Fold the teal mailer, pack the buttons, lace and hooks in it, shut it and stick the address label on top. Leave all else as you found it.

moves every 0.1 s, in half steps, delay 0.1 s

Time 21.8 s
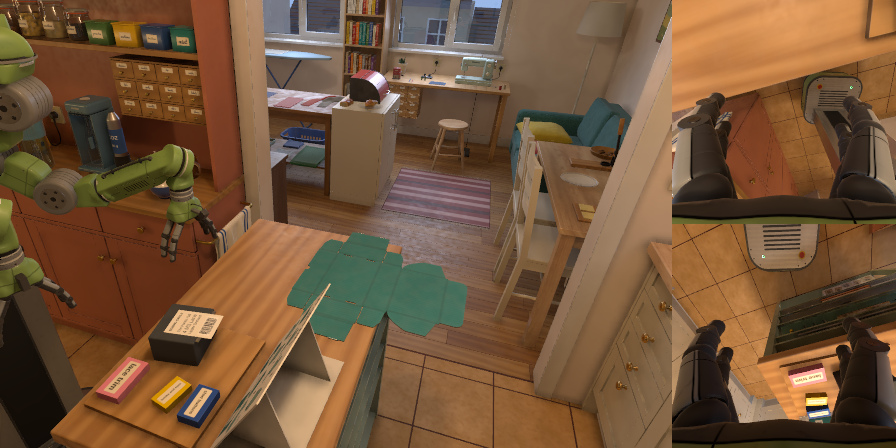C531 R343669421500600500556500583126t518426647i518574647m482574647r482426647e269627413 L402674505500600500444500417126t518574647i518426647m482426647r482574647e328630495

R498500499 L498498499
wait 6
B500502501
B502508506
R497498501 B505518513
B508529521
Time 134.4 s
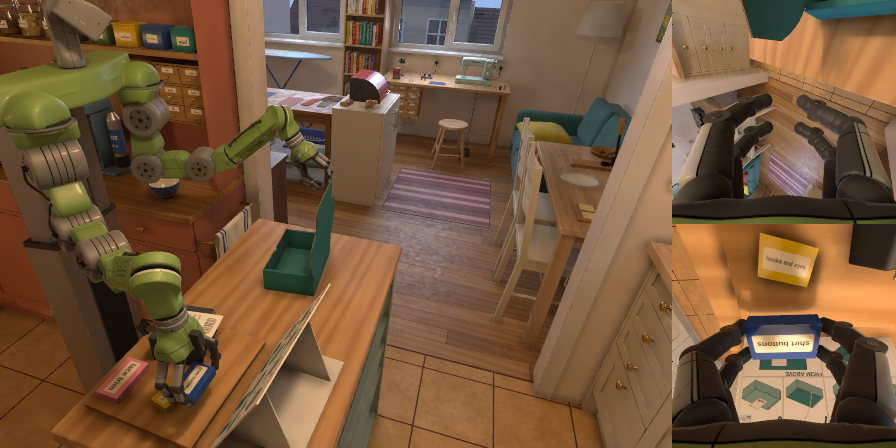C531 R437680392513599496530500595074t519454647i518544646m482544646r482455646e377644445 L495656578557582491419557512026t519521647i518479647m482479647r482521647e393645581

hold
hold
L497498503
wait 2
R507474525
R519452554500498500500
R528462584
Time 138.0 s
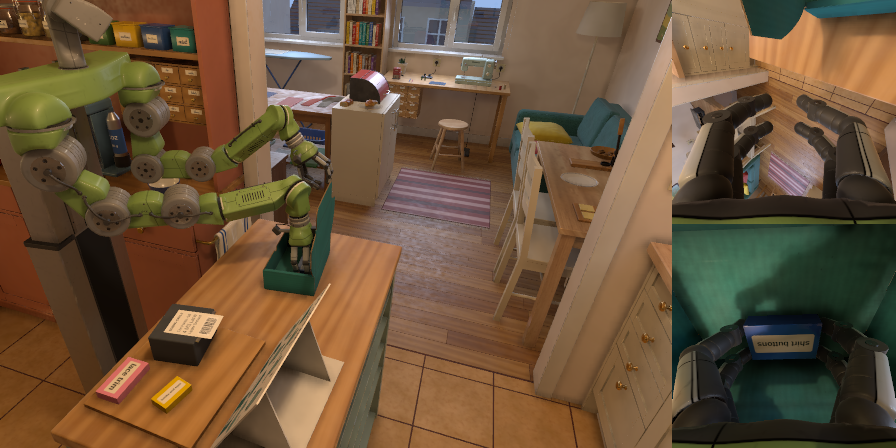C531 R485700519514599497518500598074t519454647i518544646m482544646r482455646e402641500 L495656578557582491419557512026t519521647i518479647m482479647r482521647e393645581

hold
hold
hold
R497498497 L497498497
R495500496 L497498495
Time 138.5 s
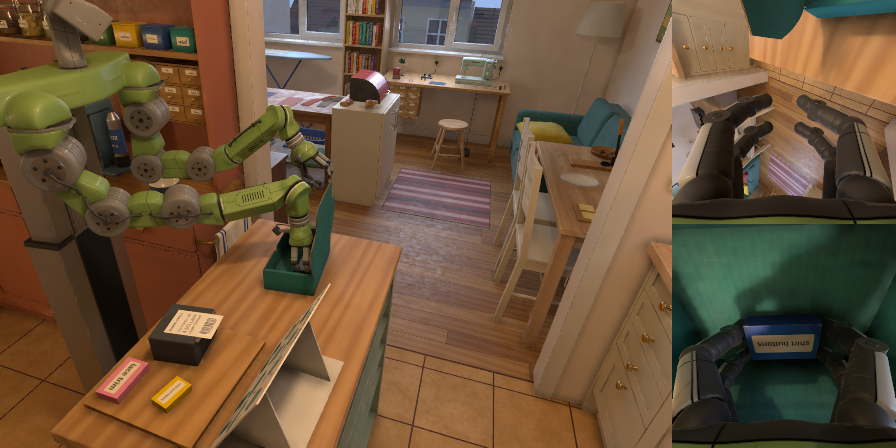C531 R485700519514599497518500598074t519454647i518544646m482544646r482455646e402641500 L495656578557582491419557512026t519521647i518479647m482479647r482521647e393645581

hold
R497498497
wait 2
Rt500505500i500491500m500491500r500509500
Rt500499500i500500501m500500501r500500501
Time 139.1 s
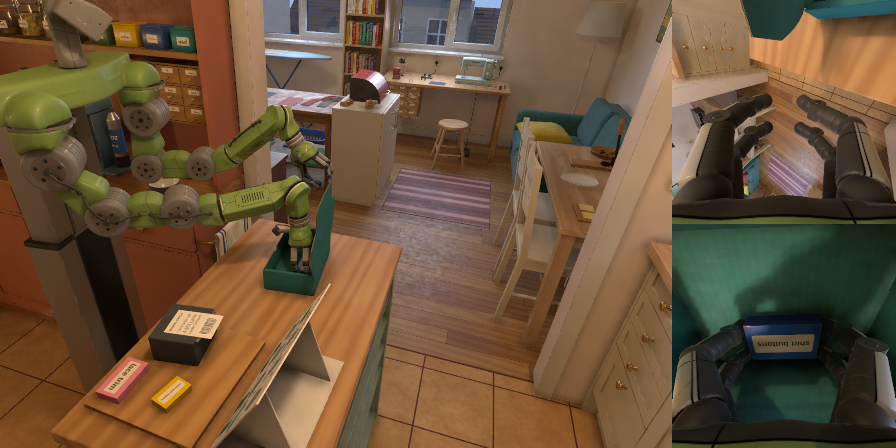C531 R485700518514599497518500598074t519454647i518544646m482544646r482455646e401641500 L495656578557582491419557512026t518521647i518479647m482479647r482521647e393645581

Ri500501500m500501500r500499500
Rt500499500i500501500m500501500r500499500
Rt500498500i500502500m500502500r500499500
Rt500497500i500502500m500502500r500498500
Rt500492500i500509500m500509500r500492500
Rt500494500i500510500m500507500r500493500
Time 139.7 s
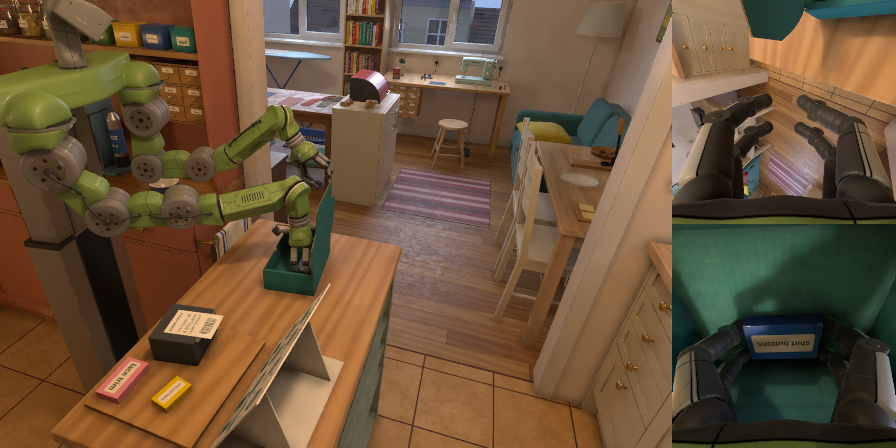C531 R485700518514599497518500598080t519451647i518547647m482547647r482452647e401641500 L495656578557582491419557512026t519521647i518479647m482479647r482521647e393645581

Ri500510500r500495500
Ri500504500
Ri500499500
hold
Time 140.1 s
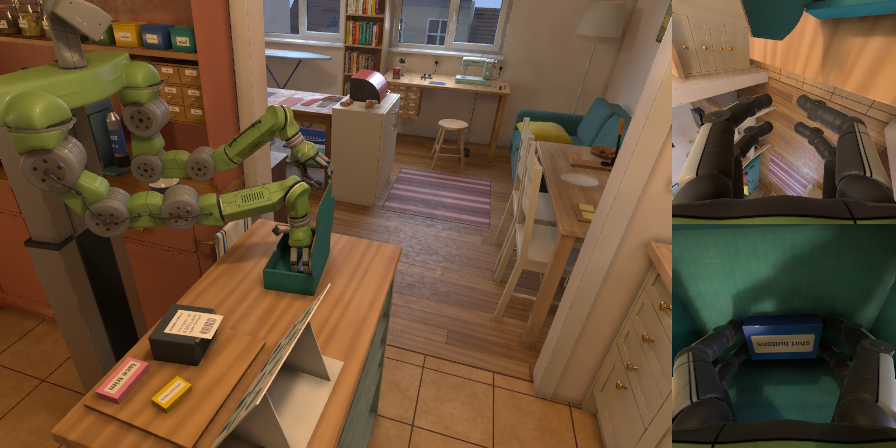C531 R485700518514599497518500598096t519445647i518557647m482554647r482445647e401641500 L495656578557582491419557512026t519521647i518479647m482479647r482521647e393645581

R496492499
R496482499
R498456499
R499420497
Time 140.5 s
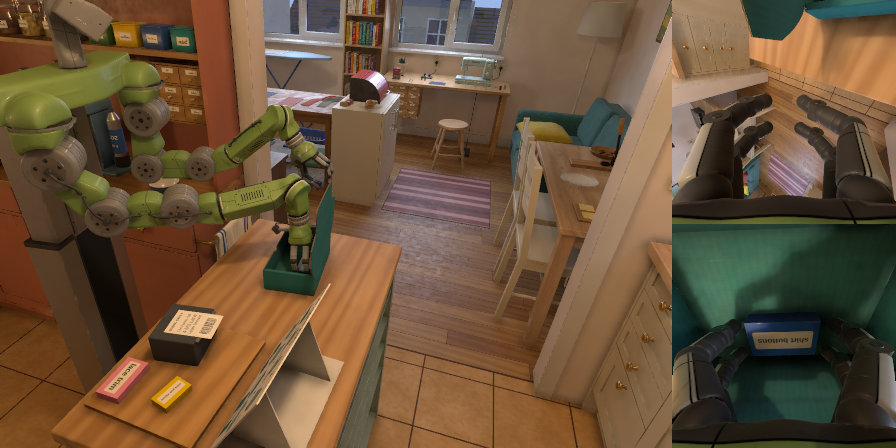C531 R485698518514599497518500598094t519445647i518555647m482554647r482445647e401641500 L495656578557582491419557512026t519521647i518479647m482479647r482521647e393645581

R494398494
R488396484
R476420461499502502500
R461456429499506502500
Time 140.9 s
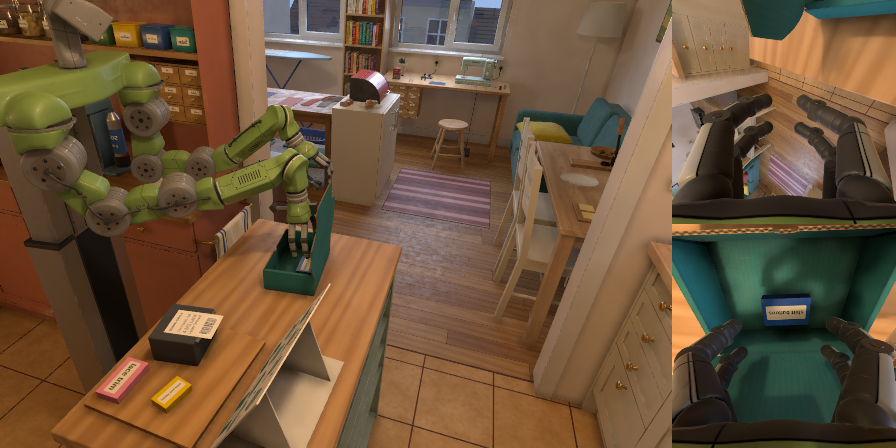C531 R484677517515599498518500598094t519445647i518555647m482554647r482445647e401632499 L495656578557582491419557512026t519521647i518479647m482479647r482521647e393645581

R451486409501508503500
R447498402501508503500
R445500399499508502500
R445500401499510502500
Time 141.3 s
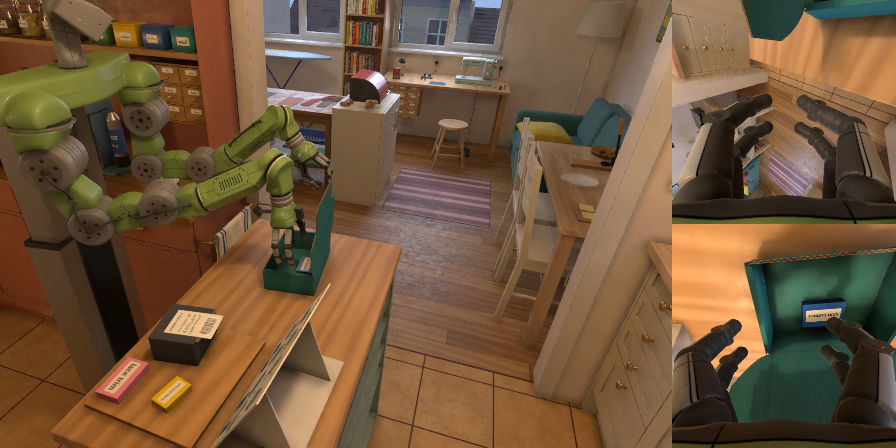C531 R474674498514599497523499597094t519445647i518555647m482554647r482445647e393633491 L495656578557582491419557512026t518521647i518479647m482479647r482521647e393645581

R446500404499510502500
R446502404499508502500
R447502402499508502500
R445502401499508502500
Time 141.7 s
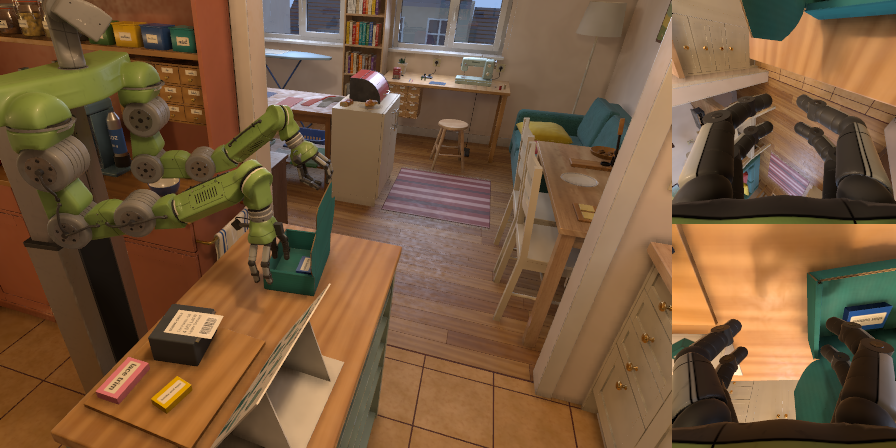C531 R464674480514599497529499596094t519445647i518555647m482554647r482445647e382637482 L495656578557582491419557512026t519521647i518479647m482479647r482521647e393645581

R446500404497508501500
R446500404498508499500
R446500404500510500500
R446500404499510502500
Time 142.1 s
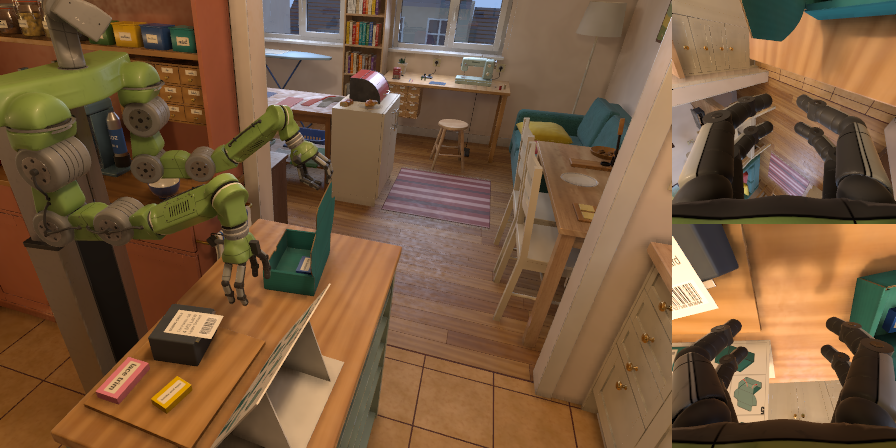C531 R452674456514599496535499594094t519445647i518555647m482554647r482445647e373639476 L495656578557582491419557512026t519521647i518479647m482479647r482521647e393645581

R447500406499508502500
R447500406499508502500
R447498406497508501500
R447500406497508501500
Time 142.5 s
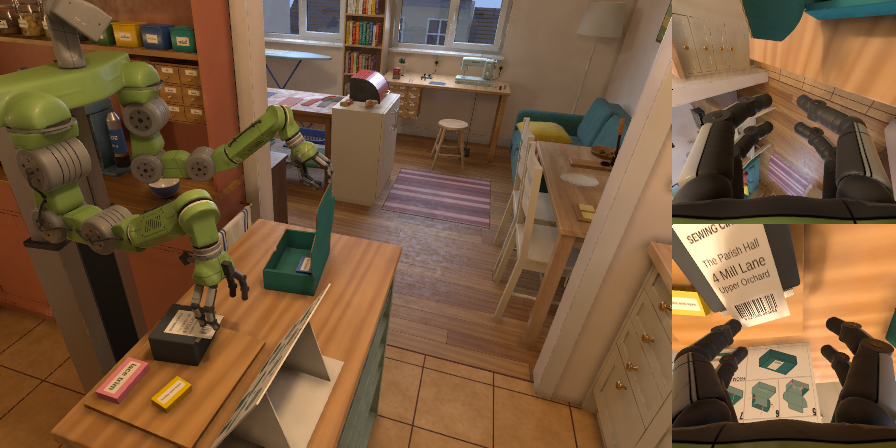C531 R441674436513599495541499591094t519445647i518555647m482554647r482445647e368642470 L495656578557582491419557512026t518521647i518479647m482479647r482521647e393645581

R447500406500508500500
R447498406500508500500
R447498406497508501500
R449498407497510501500
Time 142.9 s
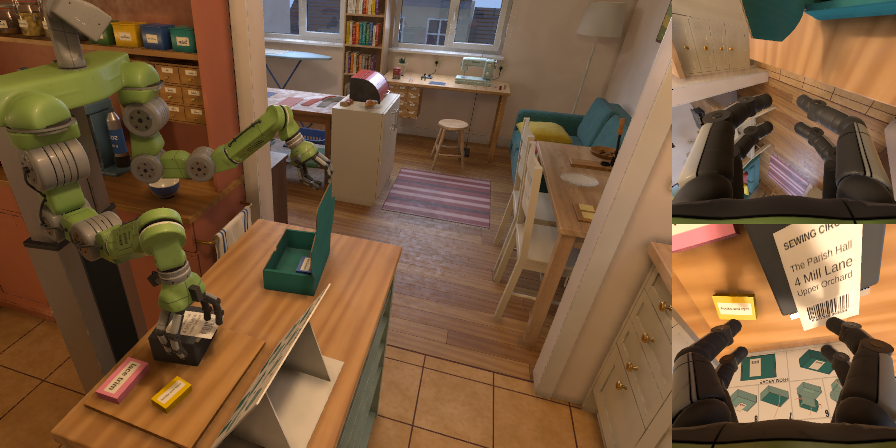C531 R430674415513599495546499589094t519445647i518555647m482554647r482445647e366642463 L495656578557582491419557512026t518521647i518479647m482479647r482521647e393645581

R454512419498508499500
R465536439498506499500
R478540464t500501500
L497498501
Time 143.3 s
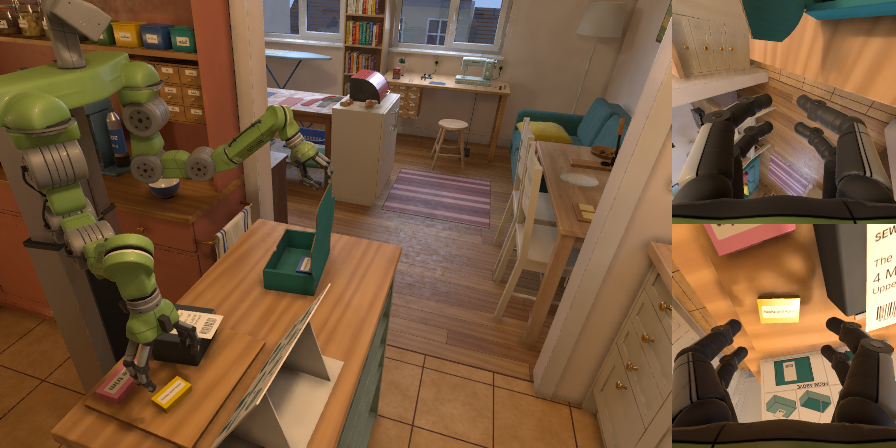C531 R421679399512599494551499586094t519445647i518555647m482554647r482445647e364644456 L495656578557582491419557513026t518521647i518479647m482479647r482521647e393645581

R497502501
hold
hold
hold
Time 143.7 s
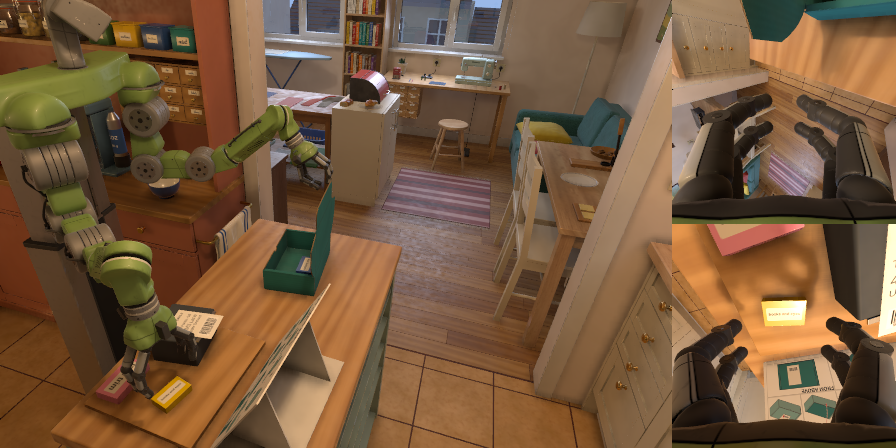C531 R421680398512599493551500586093t519446647i518555647m482554647r482445647e364646455 L495656578557582491419557512026t519521647i518479647m482479647r482521647e393644581

hold
R499500502 L499500504
R501498504 L499500504
hold
hold
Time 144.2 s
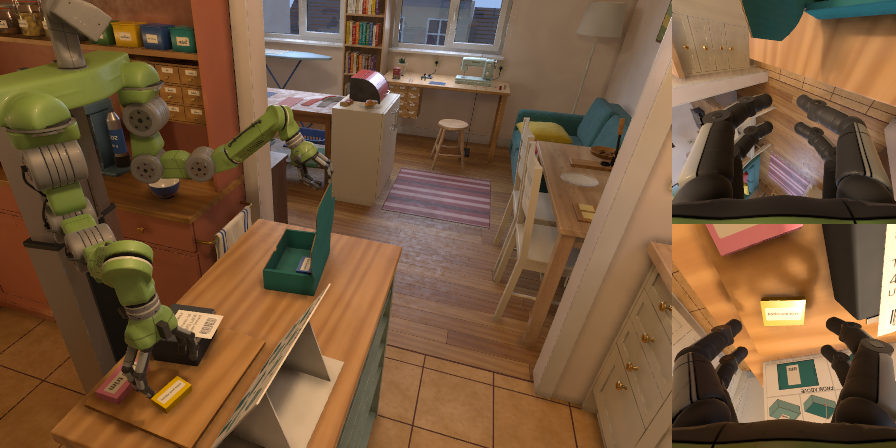C531 R421680399512599493551500586093t519446647i518555647m482554647r482445647e364646456 L495656578557582491419557512026t519521647i518479647m482479647r482521647e393645581

hold
R497530501t500502500i500497500m500498500r500502500
R497558501500498500500t500504500i500495500m500496500r500504500
R499562502
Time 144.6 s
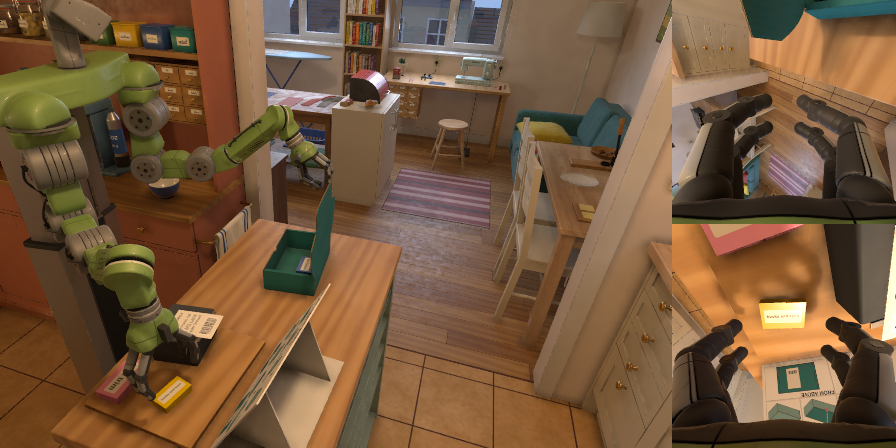C531 R421685399512599493551500586091t519447647i518554647m482553647r482446647e364647456 L495656578557582491419557512026t519521647i518479647m482479647r482521647e393645581

R499548502t500503500i500495500m500495500r500505500
R497542501t500499500i500499500m500499500r500501500
R497540501t499500500i500496500m500497500r500504500
R497524501t500506500i500489500m500489500r500511500
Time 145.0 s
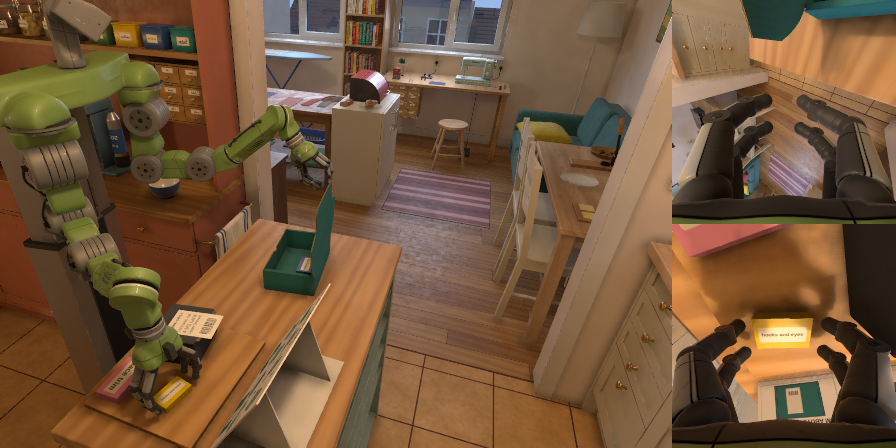C531 R421696399512599493550500587084t519449647i518549647m482549647r482450647e363653457 L495656578557582491419557512026t519521647i518479647m482479647r482521647e393645581

Rt500501500i500499500m500499500r500502500
Ri500503500m500503500r500497500
Ri500507500
Rt500502500i500497500m500496500r500504500
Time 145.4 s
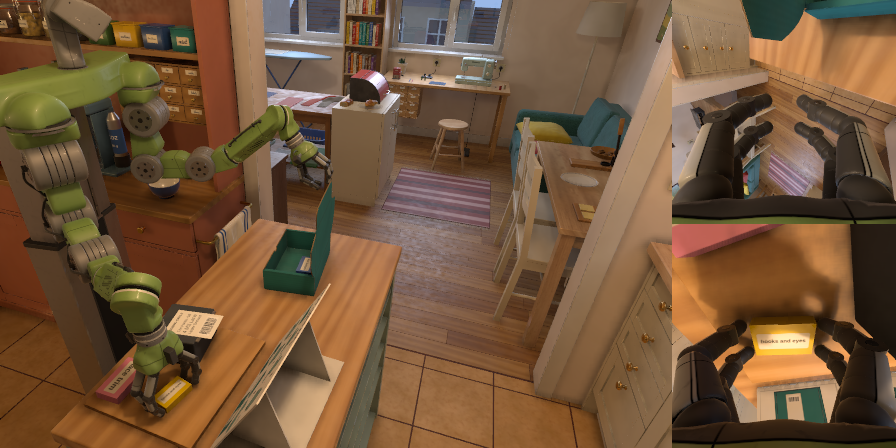C531 R421698399512599493550500586080t518451647i518547647m482547647r482453647e362655458 L495656578557582491419557512026t519521647i518479647m482479647r482521647e393645581

Rt500506500m500496500r500504500
Rt500506500i500495500
Rt500505500i500495500m500495500r500505500
Ri500495500
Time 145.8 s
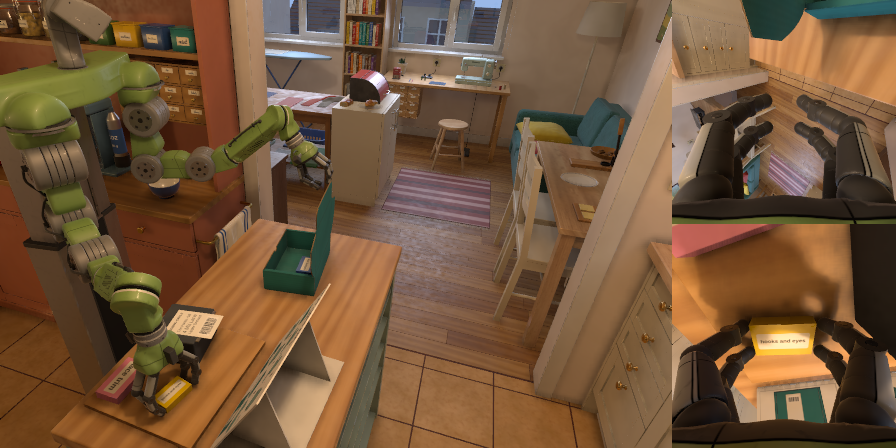C531 R421698399512599493550500586073t518456647i518545647m482545647r482455647e362655458 L495656578557582491419557512026t518521647i518479647m482479647r482521647e393645581

Rt500504500i500495500r500505500
Rt500505500i500495500m500500499r500500499
Ri500495500
Rt500502500m500495500r500504500
Rt500506499i500488499m500487499r500511499
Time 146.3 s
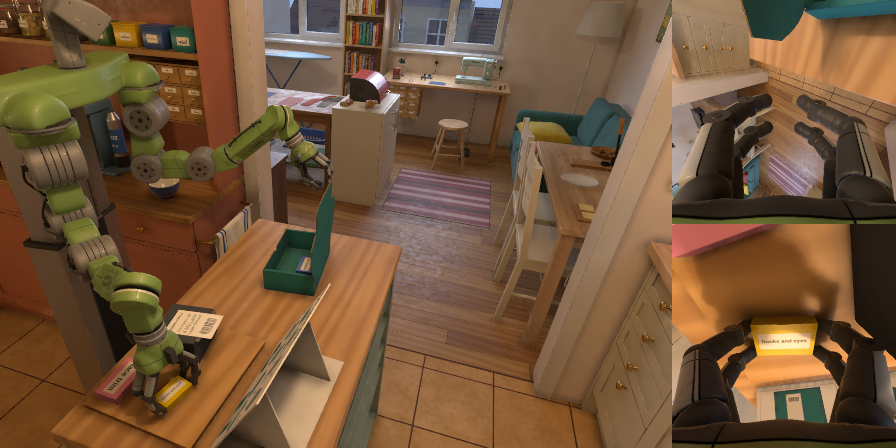C531 R421698399512599493550500586067t518459647i518542647m482543646r482458646e362655458 L495656578557582491419557512026t519521647i518479647m482479647r482521647e393645581

Rt500511498i500482497m500481498r500518498
Rt500512498i500481497m500481497r500518497
hold
Ri500483498m500483498
Rr500517498
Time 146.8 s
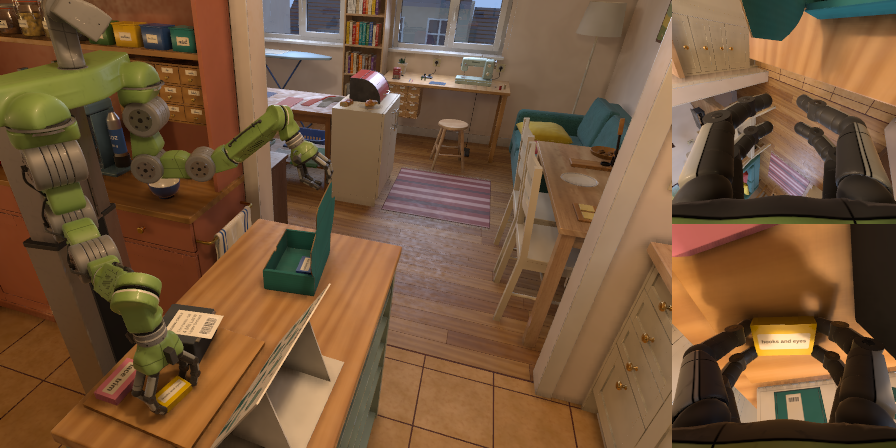C531 R421698399512599493550500586064t518460646i518540646m482540646r482460646e362655458 L495656578557582491419557512026t519521647i518479647m482479647r482521647e393645581

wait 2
R499490502
R499478502
R497460501
R497444501
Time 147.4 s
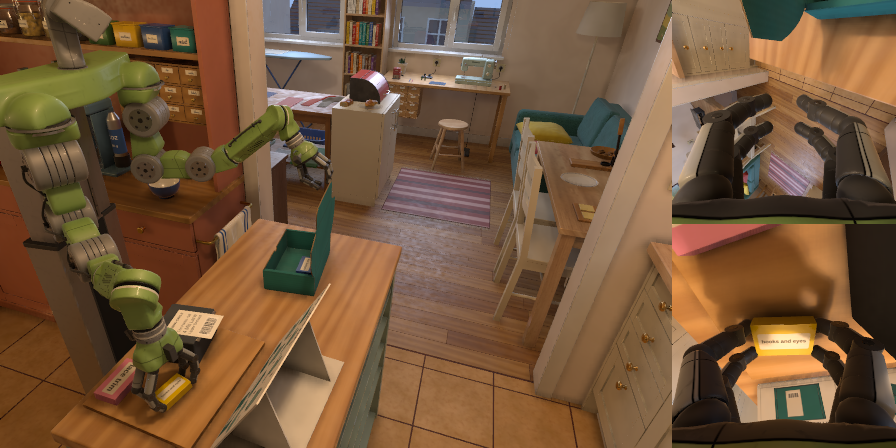C531 R421695399512599493550500586064t518460646i518540646m482540647r482460646e362654457 L495656578557582491419557513026t519521647i518479647m482479647r482521647e393645581

R497430501
R499426502
R500450500
R498482499
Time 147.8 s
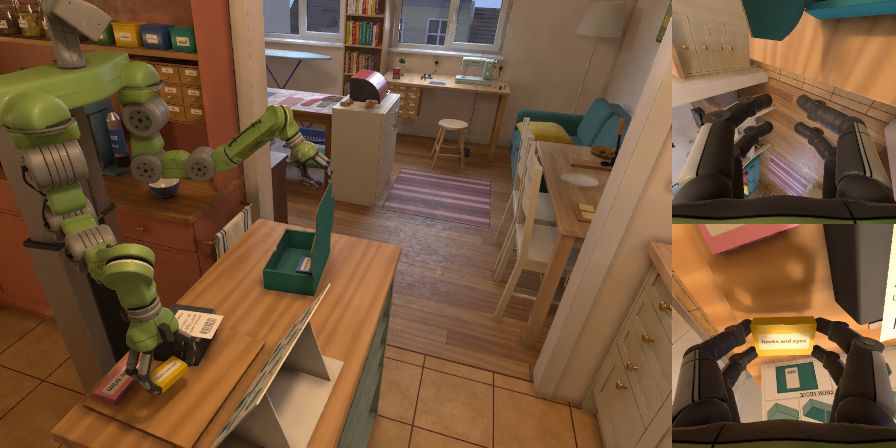C531 R421681399513599493550500587064t518460646i518540646m482540647r482460646e364647456 L495656578557582491419557512026t519521647i518479647m482479647r482521647e393645581

hold
hold
R507474525500498500500
R518452551500496500500e508488515
